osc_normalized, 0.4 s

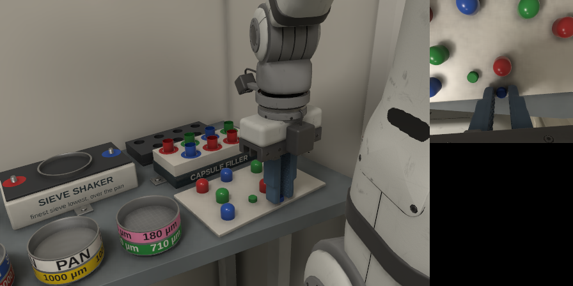R 296 -100 23, 0 0 -100, 3 -100 0, 16. Camera -38 210 305, 78 -47 -41, -54 -84 -5

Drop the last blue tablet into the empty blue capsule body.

[0.001, 0.000, -0.027, 0.000, 0.000, 0.000, 0.79]
